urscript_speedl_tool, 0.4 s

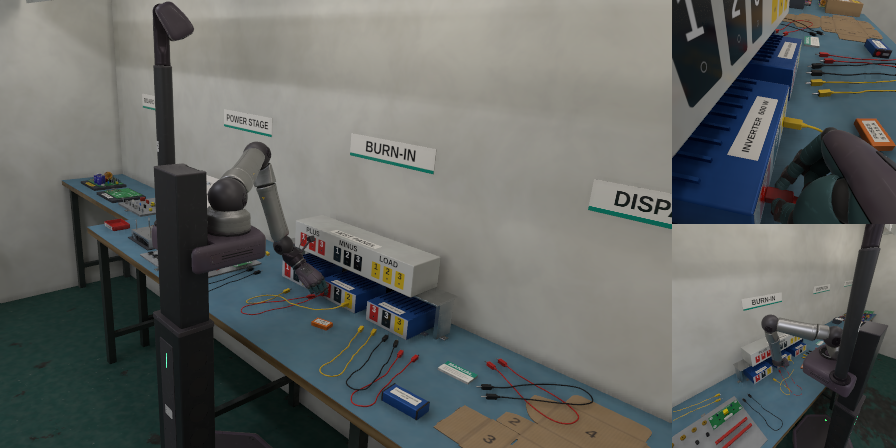R -2 849 1868, 41 86 29, 58 0 -81, 0, tips 12 38 123, 16 58 125, 7 45 62, -10 43 56, -22 42 51. Base. Camera 887, 2 29 96, 100 -5 0

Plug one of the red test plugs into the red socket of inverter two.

speedl(in_tool([-0.006, 0.001, -0.002, 0.00, 0.00, 0.00]), a=5)
rq_move(255)
set_thumb([-0.016, -0.054, 0.029])
set_index([-0.012, 0.055, 0.032])
set_middle([0.000, 0.000, 0.000])
set_ring([0.000, 0.000, 0.000])
set_little([0.000, 0.000, 0.000])
set_base([0.000, 0.000, 0.000])
